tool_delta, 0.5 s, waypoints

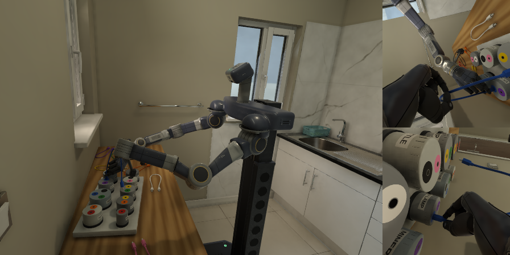R -416 562 1045, -82 52 -23, 26 -2 -97, 0, tips 8 45 123, 15 61 127, 6 45 63, -10 42 56, -22 42 51. L -317 412 951, -73 47 49, -56 0 -83, 0, tips 18 -39 107, 19 -53 108, 6 -45 62, -10 -43 56, -22 -42 51. Base. Camera 1504, 2 26 97, 100 -6 0

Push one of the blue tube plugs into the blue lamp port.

R514491509501503499500t509521491i505471488m500499501r500500500l500500500 L500502502500500500501t504474479i506524479m500501500r500500500l501500501 B500500500
